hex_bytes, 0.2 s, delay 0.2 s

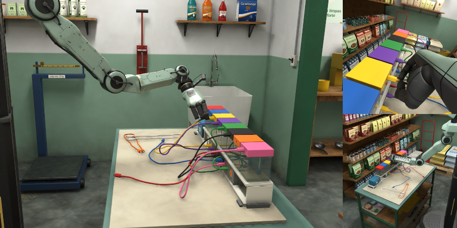R 171 402 1517, 41 91 -3, 7 -7 -100, 0, tips 20 47 127, 25 67 130, 8 52 83, -14 50 74. Base. Camera 595, 0 24 97, 100 -2 0

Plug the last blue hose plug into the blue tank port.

7D07FE78F800800800F317FC8118018008008008037FA80D800800800800800800
